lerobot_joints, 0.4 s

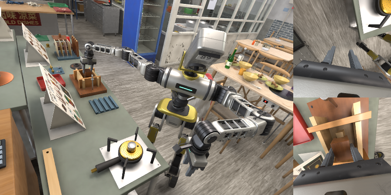R joints 92 129 -91 52 -87 84 -130, -52 -768 925, 10 -8 -99, -80 59 -12, 47. L joints 105 22 -96 75 -77 93 -17, 515 101 1019, 1 0 -100, -94 -34 0, 42. Torso joints 385. Base. Camera 959 -19 1603, -80 -18 -58, -33 93 16
{"right_j1.pos": 91.6, "right_j2.pos": 128.6, "right_j3.pos": -90.7, "right_j4.pos": 52.1, "right_j5.pos": -86.6, "right_j6.pos": 84.2, "right_j7.pos": -130.0, "right_grip.pos": 43, "left_j1.pos": 104.6, "left_j2.pos": 22.5, "left_j3.pos": -96.0, "left_j4.pos": 75.4, "left_j5.pos": -77.1, "left_j6.pos": 92.9, "left_j7.pos": -17.3, "left_grip.pos": 38, "t1.pos": 385.1, "forward.pos": 0.0, "left.pos": 0.0, "turn_left.pos": 0.0}

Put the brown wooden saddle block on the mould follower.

{"right_j1.pos": 89.3, "right_j2.pos": 123.0, "right_j3.pos": -92.7, "right_j4.pos": 46.0, "right_j5.pos": -87.2, "right_j6.pos": 87.3, "right_j7.pos": -130.3, "right_grip.pos": 34, "left_j1.pos": 104.6, "left_j2.pos": 22.6, "left_j3.pos": -96.0, "left_j4.pos": 75.6, "left_j5.pos": -77.1, "left_j6.pos": 92.9, "left_j7.pos": -17.2, "left_grip.pos": 38, "t1.pos": 385.1, "forward.pos": -0.2, "left.pos": 0.0, "turn_left.pos": 0.0}
